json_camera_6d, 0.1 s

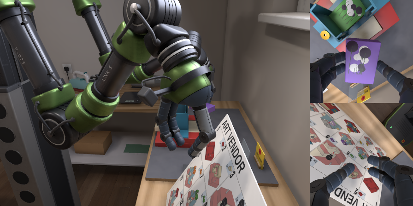R 53 76 407, 4 92 39, -66 -27 70, 23, tips 0 -21 145, 12 19 146, -12 19 146. L 179 4 847, 4 92 38, 79 -26 55, 49, tips 0 33 145, 12 -33 146, -12 -33 147. Base. Camera 506, -5 -92 -39
{"right": {"position": [0.053, 0.076, 0.407], "rotation": [-0.750, 0.287, -0.596, -0.660, -0.266, 0.702], "gripper": 0.023, "thumb": [0.000, -0.021, 0.145], "index": [0.012, 0.019, 0.146], "middle": [-0.012, 0.019, 0.146]}, "left": {"position": [0.179, 0.004, 0.847], "rotation": [-0.606, -0.277, 0.745, 0.794, -0.261, 0.549], "gripper": 0.049, "thumb": [0.000, 0.033, 0.145], "index": [0.012, -0.033, 0.146], "middle": [-0.012, -0.033, 0.147]}, "base": [0.000, 0.000, 0.000]}

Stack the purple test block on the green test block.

{"right": {"position": [0.053, 0.076, 0.407], "rotation": [-0.750, 0.288, -0.596, -0.660, -0.266, 0.702], "gripper": 0.023, "thumb": [0.000, -0.021, 0.146], "index": [0.012, 0.020, 0.147], "middle": [-0.012, 0.020, 0.147]}, "left": {"position": [0.125, -0.019, 0.866], "rotation": [-0.163, -0.379, 0.911, 0.986, -0.098, 0.136], "gripper": 0.034, "thumb": [0.000, 0.022, 0.143], "index": [0.012, -0.024, 0.145], "middle": [-0.012, -0.023, 0.145]}, "base": [0.000, 0.000, 0.000]}
